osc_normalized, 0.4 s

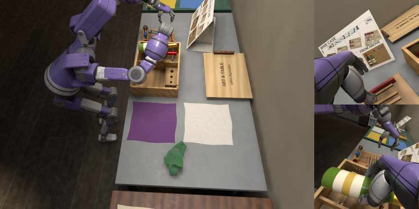R 521 12 191, -30 0 -95, 20 98 -6, 50, tips 14 15 124, 22 79 125, 4 82 126, -12 83 122. L 619 271 171, 7 -1 -100, -100 7 -7, 60, tips 15 -9 124, 21 -85 125, 4 -84 125, -13 -86 122. Base. Camera 452 -1133 1202, 2 56 -83, 99 -10 -4

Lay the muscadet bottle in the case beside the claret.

[-0.004, 0.009, -0.122, -0.003, 0.007, 0.001, 0.26, 0.012, 0.000, 0.000, 0.000, 0.000, 0.000, 0.000, 0.000, 0.000, 0.000, 0.000, 0.000, 0.000, 0.000, 0.000, 0.000, 0.000, 0.000, -0.26, 0.000, 0.000, 0.000, 0.000, 0.000, 0.000, 0.000, 0.000, 0.000, 0.000, 0.000, 0.000, 0.000, 0.000, 0.000]
